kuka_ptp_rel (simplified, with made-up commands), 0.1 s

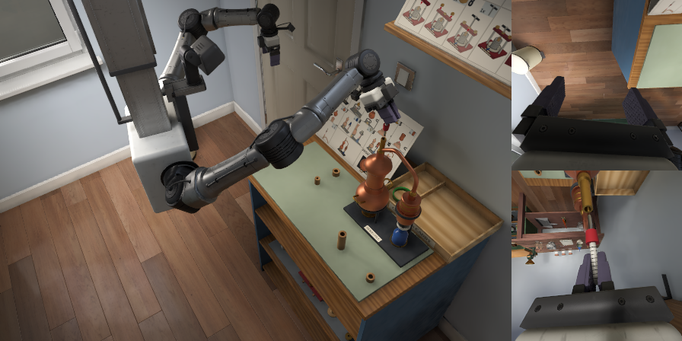R joints 131 23 -118 54 -97 99 -101, 663 -340 1327, 32 -59 -74, 88 48 0, 8. L joints 133 49 -116 91 117 -98 38, 516 325 1190, 0 0 -100, 0 -100 0, 94. Torso joints 278. Base. Camera 78 -1116 2115, 15 67 -73, 95 -30 -8

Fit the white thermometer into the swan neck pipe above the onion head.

R: PTP_REL {A1 0.00, A2 0.08, A3 -0.01, A4 0.19, A5 -0.01, A6 -0.01, A7 0.12}
R: GRIP(0.3)
